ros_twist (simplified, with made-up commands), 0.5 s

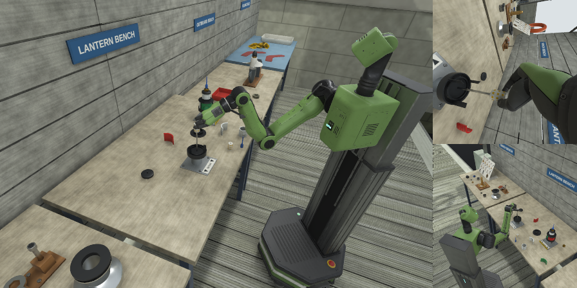R 662 -196 224, 55 -54 -64, 70 71 0, 10, tips 15 29 124, 16 62 126, 6 45 64, -10 42 56. Base. Camera 844 670 778, -24 -77 -59, -96 26 5

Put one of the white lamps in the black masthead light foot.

twist: {linear: {x: -0.001, y: 0.001, z: -0.184}, angular: {x: -0.01, y: -0.01, z: 0.02}}
gripper: {position: 0.000}
thumb: {thumb_x: 0.000, thumb_y: 0.000, thumb_z: 0.000}
index: {index_x: 0.000, index_y: 0.000, index_z: 0.000}
middle: {middle_x: 0.000, middle_y: 0.000, middle_z: 0.000}
ring: {ring_x: 0.000, ring_y: 0.000, ring_z: 0.000}
cmd_vel: {linear: {x: 0.000, y: 0.000}, angular: {z: 0.000}}
